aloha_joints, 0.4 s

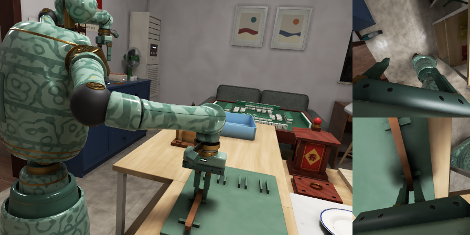R joints 126 118 -119 100 -134 101 -80, 257 -631 24, 0 0 -100, -56 83 0, 13. L joints 2 125 30 111 164 -111 70, 409 347 330, 0 0 -100, 0 -100 0, 110. Torso joints 234. Base. Camera -219 -1045 392, 64 73 -25, 76 -64 9
[0.037, 2.181, 0.520, 1.939, 2.861, -1.943, 1.229, 1.00, 2.197, 2.063, -2.076, 1.741, -2.332, 1.767, -1.405, 0.12, 0.234, 0.000, 0.000, 0.000]

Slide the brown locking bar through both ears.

[0.038, 2.179, 0.519, 1.939, 2.861, -1.944, 1.228, 1.00, 2.170, 2.067, -2.034, 1.800, -2.340, 1.802, -1.377, 0.00, 0.234, 0.000, 0.000, 0.000]
